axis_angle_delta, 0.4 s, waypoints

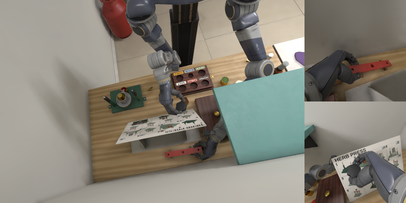R 452 -80 271, 34 62 -71, 88 -48 0, 42, tips 15 18 124, 24 74 125, 6 76 125, -10 43 56, -22 42 51. L 647 -15 46, -3 -66 -75, -99 -11 13, 24, tips 15 -27 124, 24 -66 125, 6 -67 124, -10 -43 56, -22 -42 51. Base. Camera 664 -110 999, -32 -13 -94, 5 99 -16

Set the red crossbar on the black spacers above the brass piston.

right position: 0.0 0.0 0.0; gripper: 2.7; thumb: 0.2 2.1 -0.5; index: -0.1 -1.1 -0.2; middle: 0.0 -1.0 -0.3; ring: 0.0 0.0 0.0; little: 0.0 0.0 0.0
left position: -0.5 4.0 0.3; rotation: -0.53 -0.84 -0.07 0.5; gripper: 0.9; thumb: 0.4 -3.0 -1.2; index: -0.2 1.6 -0.5; middle: -0.1 1.3 -0.5; ring: 0.0 0.0 0.0; little: 0.1 0.0 0.0
base: 0.0 0.0 0.0
